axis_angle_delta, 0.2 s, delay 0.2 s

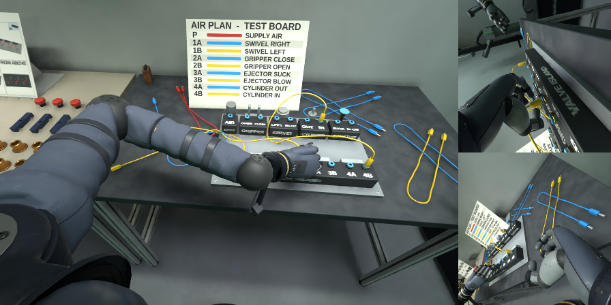R 581 -363 103, -14 98 -13, 92 8 -39, 13, tips 17 27 107, 18 67 107, 6 43 75, -10 40 66, -21 39 59. L 557 35 65, 86 18 -47, -20 98 1, 13, tips 17 -27 107, 18 -66 107, 6 -44 72, -10 -41 62, -22 -39 57. Base. Head 26 49. Camera 121 34 528, 59 29 -75, 44 -90 0

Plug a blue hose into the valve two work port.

right position: 0.0 0.0 0.0; gripper: 1.3; thumb: 0.0 0.0 0.0; middle: 0.0 0.0 0.0; ring: 0.0 0.0 0.0; little: 0.1 0.0 0.1
left position: -2.8 -0.1 4.2; rotation: -0.28 0.53 0.80 1.7; gripper: 1.4; thumb: 0.0 0.0 0.1; index: 0.0 0.0 0.0; middle: 0.0 0.1 0.3; ring: 0.0 0.0 0.4; little: 0.1 0.0 0.3
base: 0.0 0.0 0.0
